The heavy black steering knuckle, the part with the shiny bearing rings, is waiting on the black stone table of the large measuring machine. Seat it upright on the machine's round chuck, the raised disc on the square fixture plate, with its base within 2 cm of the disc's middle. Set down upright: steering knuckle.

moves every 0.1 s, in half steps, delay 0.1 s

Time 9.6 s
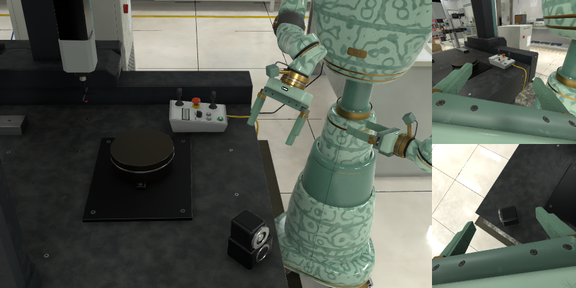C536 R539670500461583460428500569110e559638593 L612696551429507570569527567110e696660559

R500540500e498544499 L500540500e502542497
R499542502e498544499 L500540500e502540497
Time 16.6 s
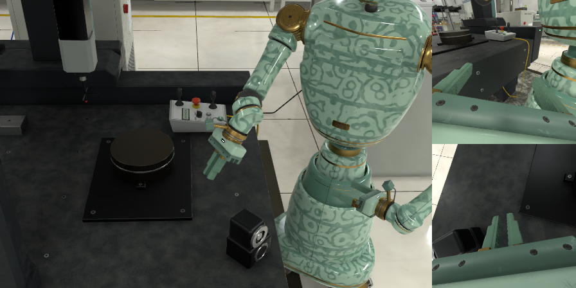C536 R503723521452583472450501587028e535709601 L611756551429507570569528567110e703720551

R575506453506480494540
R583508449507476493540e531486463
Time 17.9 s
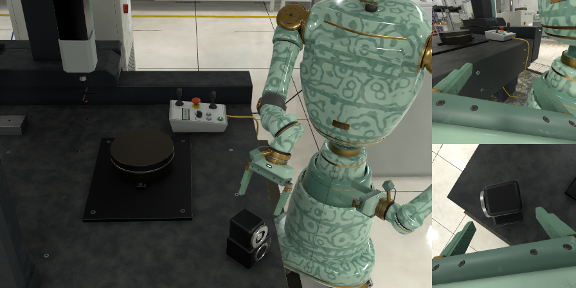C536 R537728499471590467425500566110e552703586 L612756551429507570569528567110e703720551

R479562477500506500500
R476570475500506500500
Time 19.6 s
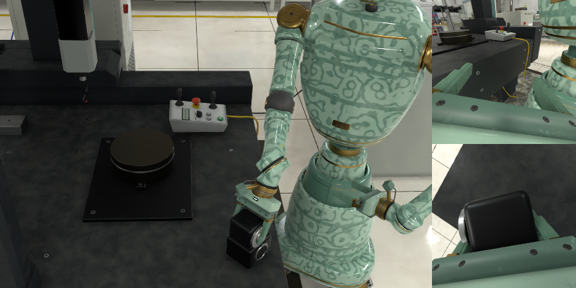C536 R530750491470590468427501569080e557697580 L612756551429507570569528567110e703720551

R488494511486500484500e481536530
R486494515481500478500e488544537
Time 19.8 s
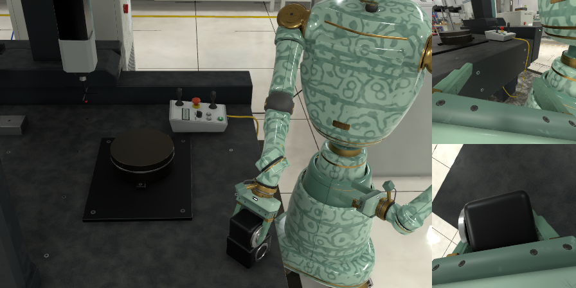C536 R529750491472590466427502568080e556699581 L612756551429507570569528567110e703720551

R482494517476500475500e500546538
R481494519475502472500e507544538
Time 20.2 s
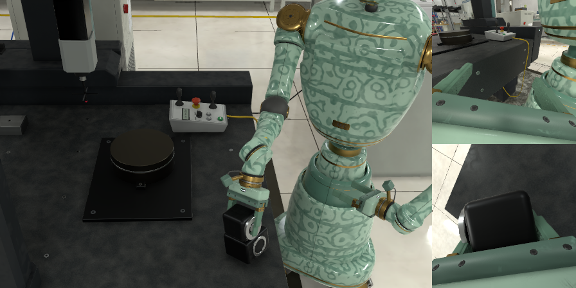C536 R526749494484588455428521566080e555708589 L612756551429507570569528567110e703720551

R480500520473502471500e516524522
R478500519474504474500e532514506
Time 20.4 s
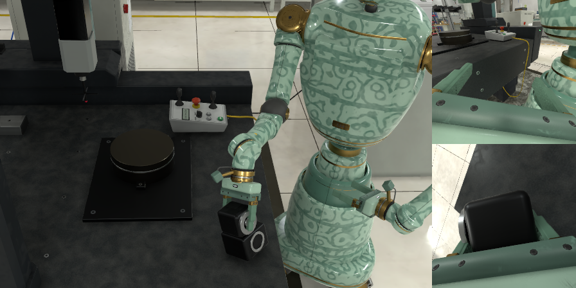C536 R524748496493584447431535564080e556711592 L612756551429507570569528567110e703720551

R479502518476504475500e544500488
R480502516477504476500e541486477
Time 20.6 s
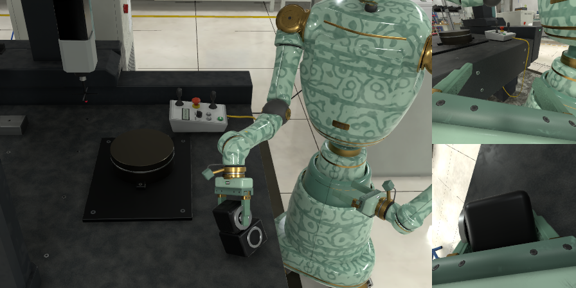C536 R521748499502579439435547559080e559713594 L612756551429507570569528567110e703720551

R483504515481504478500e531480474
R487502513483504482500e520480477
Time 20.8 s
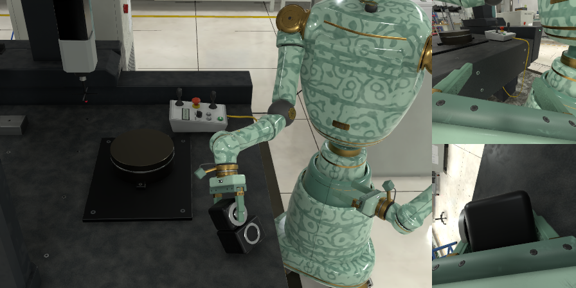C536 R518748501511571431441561554080e562712592 L612756551429507570569528567110e703720551

R492500509489504488500e514484483
R495494504493504493500e509488487
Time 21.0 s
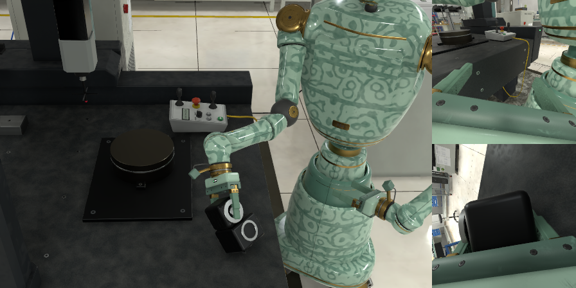C536 R517749503516565426446569549080e564710589 L612756551429507570569528567110e703720551

R499486502494502494500
R500476500
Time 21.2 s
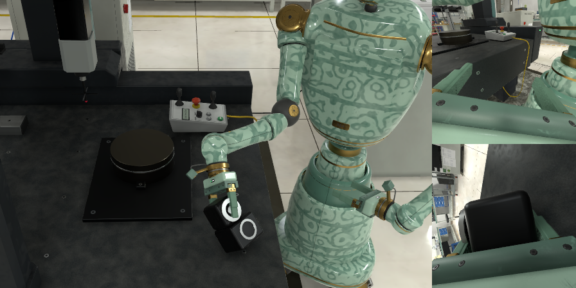C536 R516749504517563424449571548080e565709588 L612756551429507570569528567110e703720551

R500464500
R500452500
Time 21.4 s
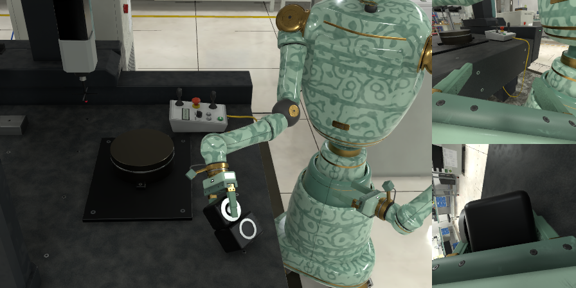C536 R516749504517563424449572548080e565709588 L611756551429507570569527567110e703720551

R502442501
R502430504
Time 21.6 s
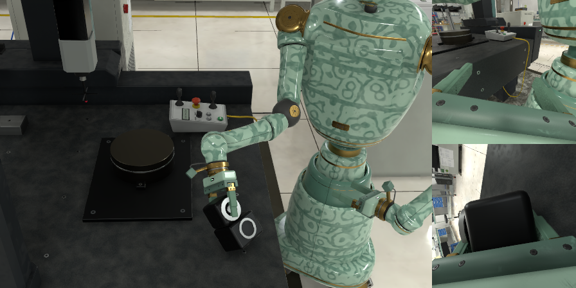C536 R516748504517565426449570550080e565708588 L611756550429507570569527567110e703720551

R501444506
hold
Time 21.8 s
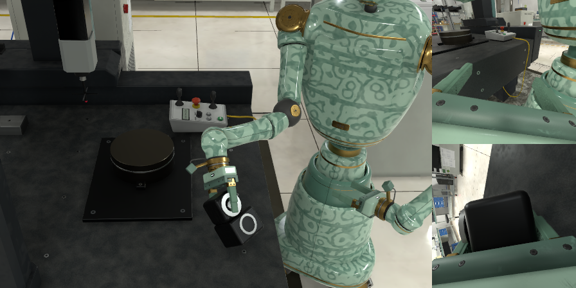C536 R516743504517565426449570549080e566708587 L611756551429507570569527567110e703720551

hold
hold
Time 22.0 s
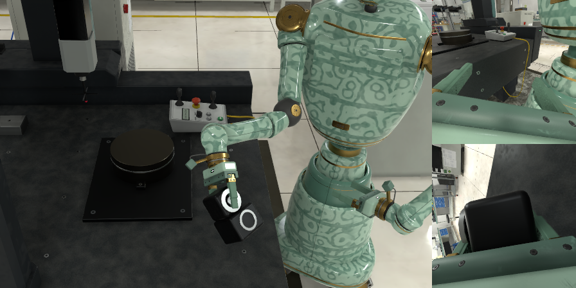C536 R515741504516564425449571549080e566708587 L611756551429507570569527567110e703720551

R501464506
R500450512493502496500
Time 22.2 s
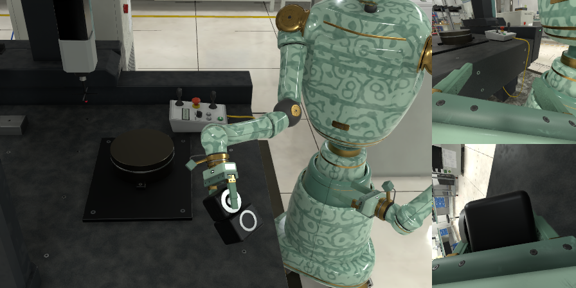C536 R515741504516564425449571549080e566708587 L611756551429507570569527567110e703720551

R493438519
R483438530493504496500
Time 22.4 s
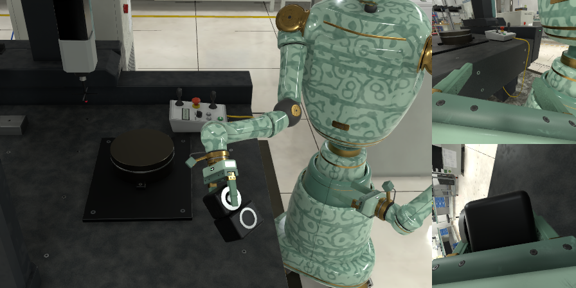C536 R515738504516564425449571549080e566708587 L611756551429507570569527567110e703720551

R468436546493506496500
R457440563493510496500
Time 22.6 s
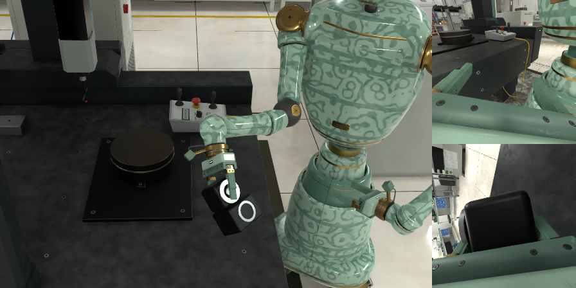C536 R513733507516564425450571549080e565708587 L611756551429507570569527567110e703720551

R450446577492514497500
R445452586492518497500
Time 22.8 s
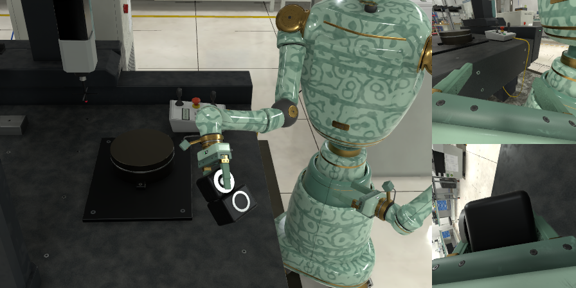C536 R509728513514564424451571551080e563710589 L611756551429507570569527567110e703720551

R440458590494520498500
R439462592494522498500
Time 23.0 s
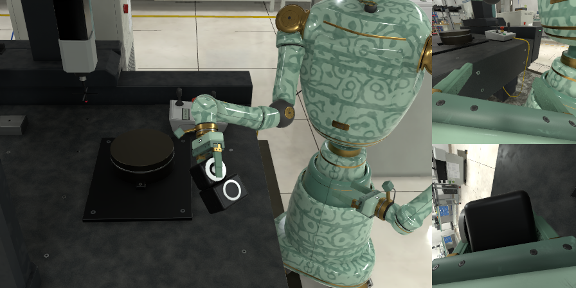C536 R503725521509563423454571553080e561712592 L611756551429507570569527567110e703720551

R440468594492526497500
R441468595492528497500
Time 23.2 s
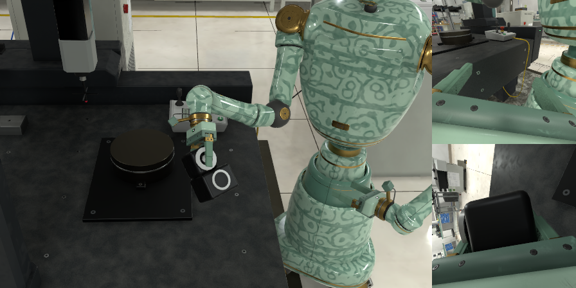C536 R496723531503564423458571557080e558714595 L611756551429507570569527567110e703720551

R441470595494528498500
R440472597494528498500e485502509
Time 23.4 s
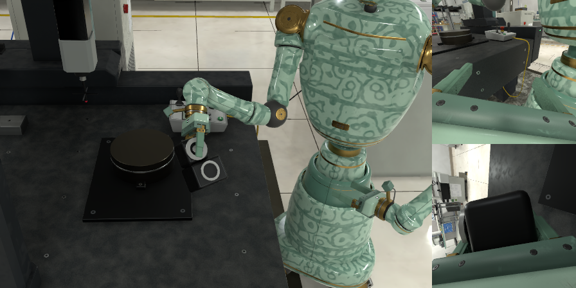C536 R489722540495563423464571560080e556716598 L611756551429507570569527567110e703720551

R439474599494530498500e483498504
R440474597494530498500e479496503
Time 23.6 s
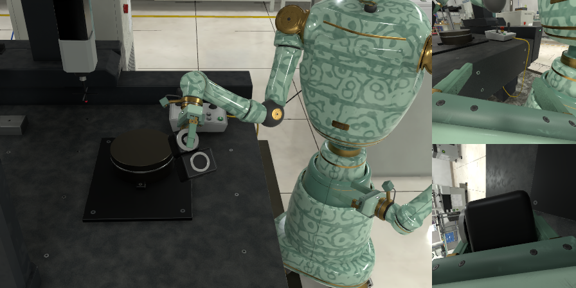C536 R482720550487563424471571564080e554717600 L611756551429507570569527567110e703720551

R439476599494528498500e475494503
R439476599493528500500e469494508
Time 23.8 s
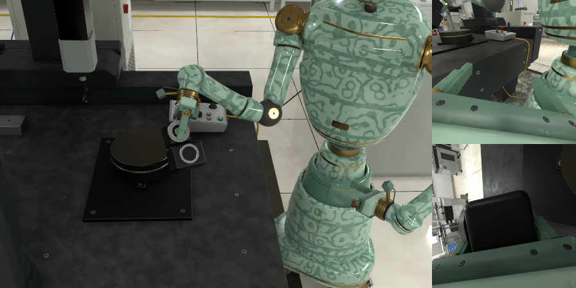C536 R476720560479563426478571567080e552717601 L611756551429507570569527567110e703720551

R437478598493526500500e463490505
R439480599493524500500
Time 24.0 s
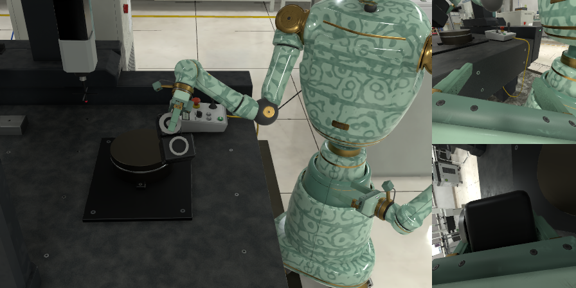C536 R469719570472563428484571568080e549716601 L611756551429507570569527567110e703720551

R441480595494522501500
R442482594494518501500e448484514
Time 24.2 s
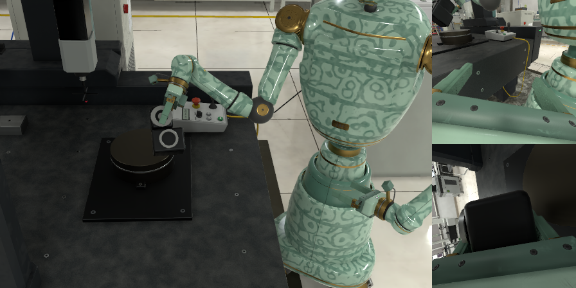C536 R462719579466563430490571569080e544715602 L611756551429507570569527567110e703720551

R449484584493512500500
R456484572493510500500
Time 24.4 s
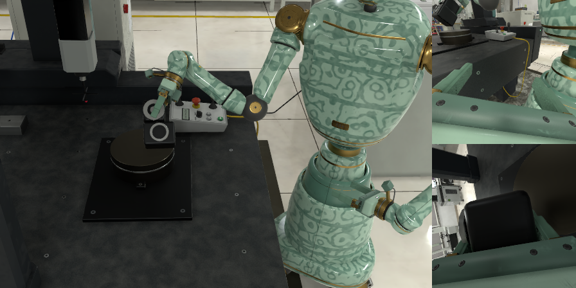C536 R455719589461563433495571570080e539713604 L611756551429507570569527567110e703720551

R464486560e460486517
R473484549494504501500e464480508
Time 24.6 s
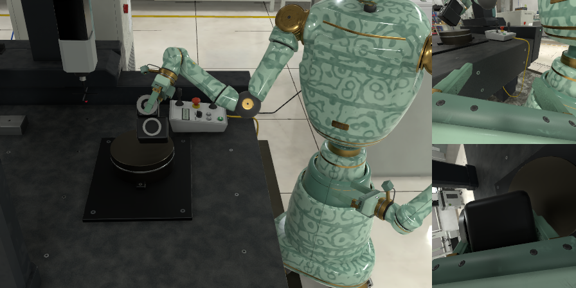C536 R449720596459563434498571570080e534712607 L611756551429507570569527567110e703720551

R481484538e473486509
R488484526e482492513
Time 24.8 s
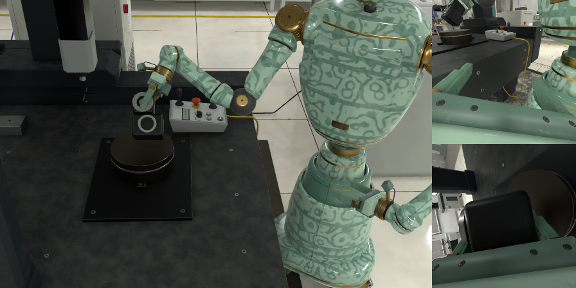C536 R446721601458564435498571571080e530710607 L611756551429507570569527567110e703720551

R497484515e491498511
Re497500505
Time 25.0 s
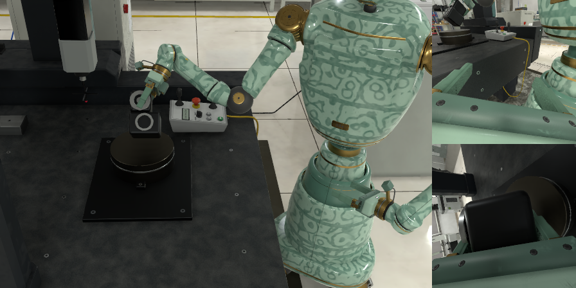C536 R443721603458564435498571571080e528709608 L611756551429507570569527567110e703720551

hold
hold
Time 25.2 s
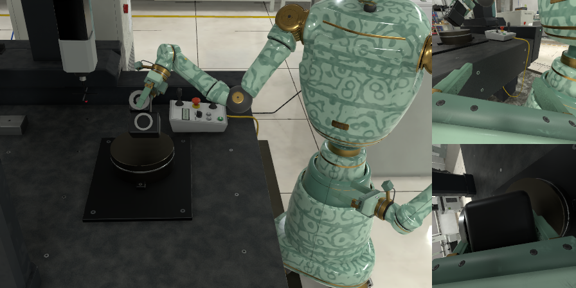C536 R443721604458564435499571571080e528709609 L611756551429507570569527567110e703720551

R507480504490500501500
hold
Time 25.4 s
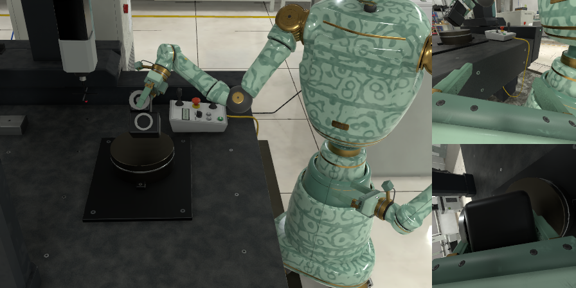C536 R443721604458564435499571571080e528709609 L611756551429507570569527567110e703720551

R503484509490500501500
R495488518
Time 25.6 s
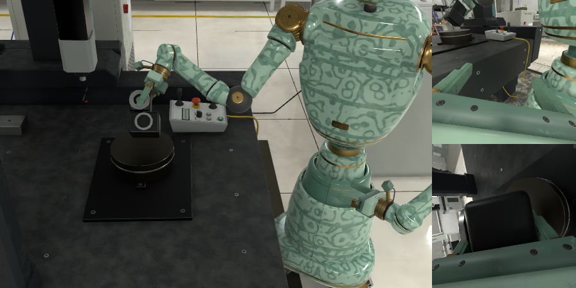C536 R443721604458563434499572570080e528709609 L611756551429507570569527567110e703720551

R493494526
R494496527
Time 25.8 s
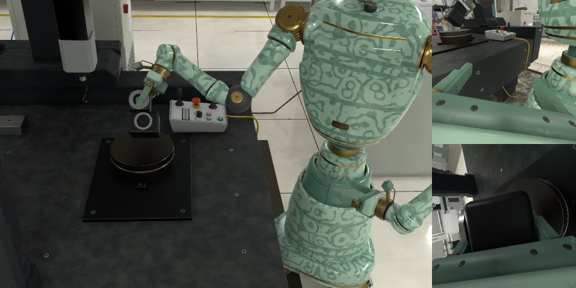C536 R443722605458562434499572569080e527709610 L611756551429507570569527567110e703720551

R500498519e491492499
R505498508e496488488
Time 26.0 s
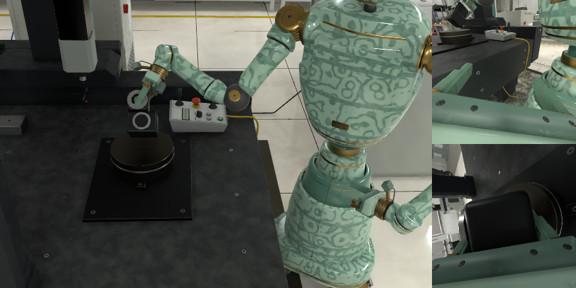C536 R441724608458562434499572569080e525709612 L611756551429507570569527567110e703720551

R506496499494500501500
R507490497499500502500
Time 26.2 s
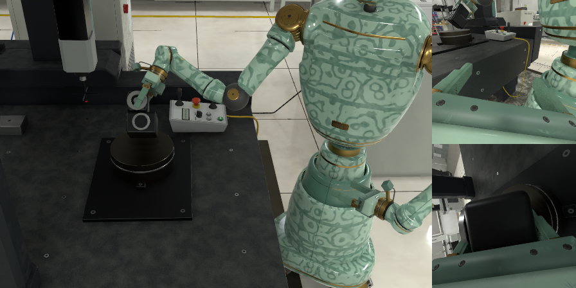C536 R440726609458562434499572569080e525708610 L611756551429507570569527567110e703720551

R508486495503500502500
R508488491509500501500
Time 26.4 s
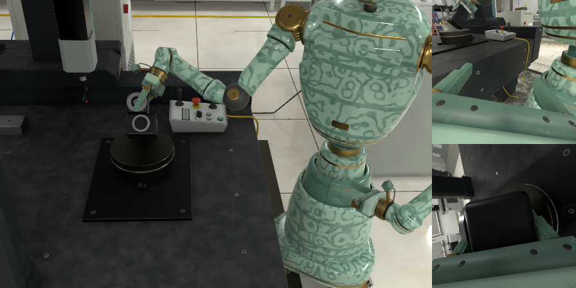C536 R440726608458563435499571570080e525707609 L611756551429507570569527567110e703720551

R507488485516500501500
R507488481522498502500
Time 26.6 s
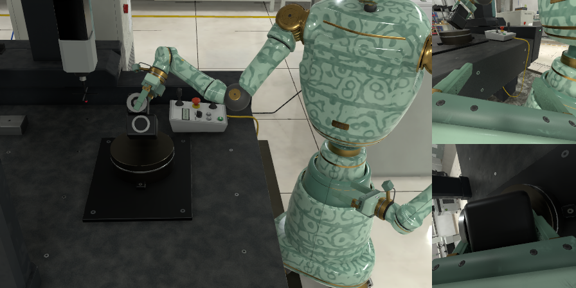C536 R440726607458566438499568573080e526707608 L611756551429507570569527567110e703720551

R507490478526498500500
R506498475531500501500
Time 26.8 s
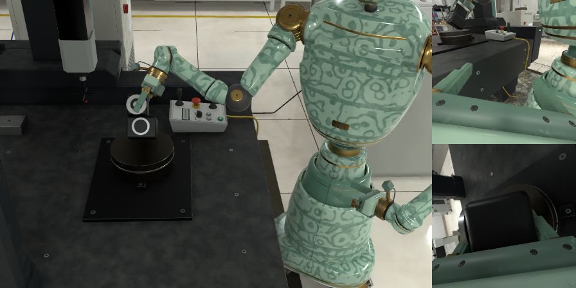C536 R440725605457572445498561580080e527706607 L611756551429507570569527567110e703720551

R506500473532500502500
R506502473533500500500
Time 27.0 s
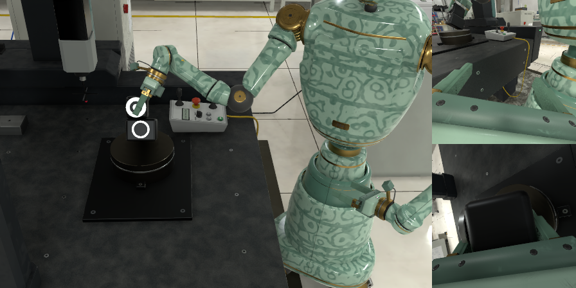C536 R441725602457578454498550586080e528706604 L611756551429507570569528567110e703720551

R506504473532500502500
R505506474531500501500
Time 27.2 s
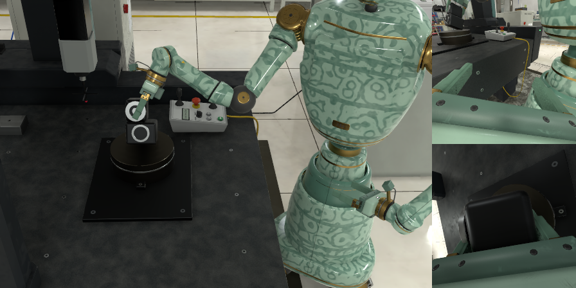C536 R441725599457583465498538593080e530705602 L611756551429507570569528567110e703720551

R505508477529500499500
R506508480526500500500
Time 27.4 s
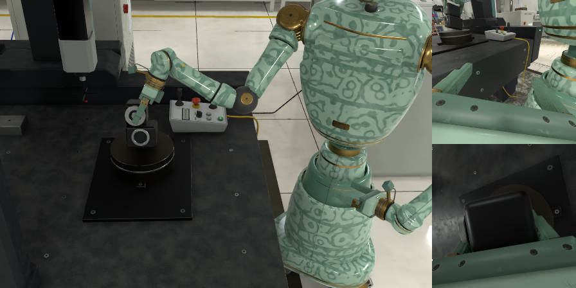C536 R441725597456586474498528596080e531705600 L611756551429507570569528567110e703720551

R505508484520498499500
R505508489514498500500
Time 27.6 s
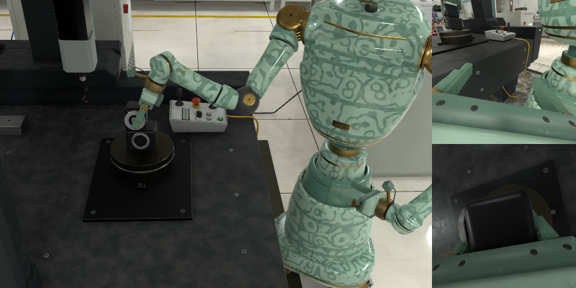C536 R441726593456589487498514599080e532704598 L611756551429507570569528567110e703720551

R503506492510500499500
R503506495507500500500
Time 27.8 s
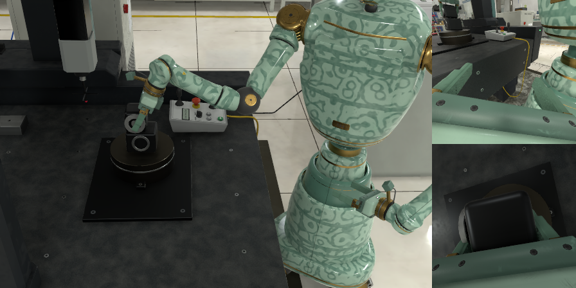C536 R441727592456589493497506600080e533704597 L611756551429507570569528567110e703720551

R504504498503500499500
hold
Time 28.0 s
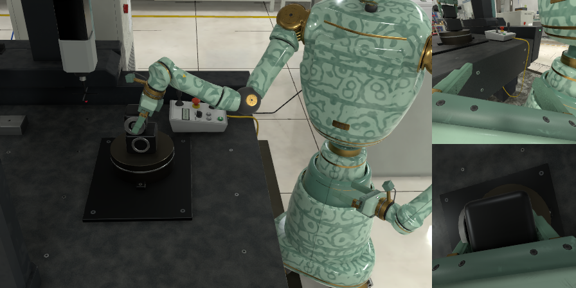C536 R441727591456590497498502600080e533704597 L612756551429507570569528567110e703720551

hold
hold
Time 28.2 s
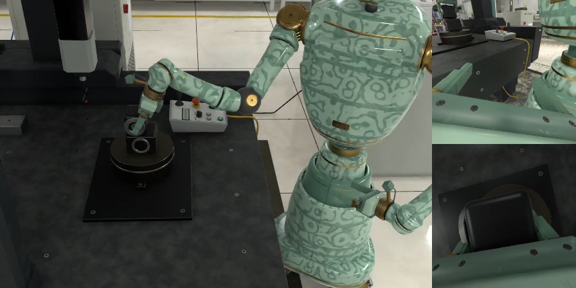C536 R441727590456590499498500600080e533703597 L611756551429507570569528567110e703720551

R501510503501500498530
R501508503
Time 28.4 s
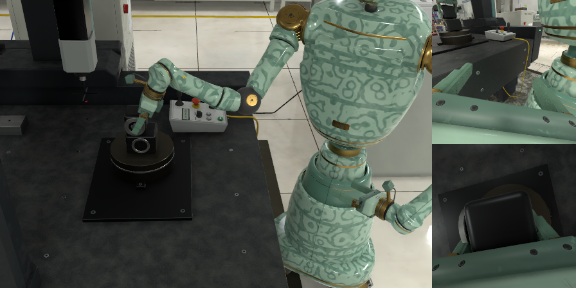C536 R441727590456590498497500600080e533703597 L611756551429507570569528567110e703720551

hold
R503500502
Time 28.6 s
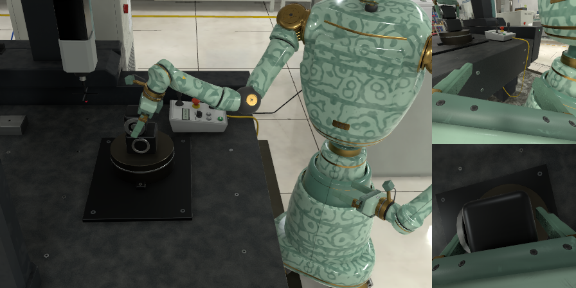C536 R441728590456590500498499600110e533703597 L612756551429507570569528567110e703720551

hold
R502496501
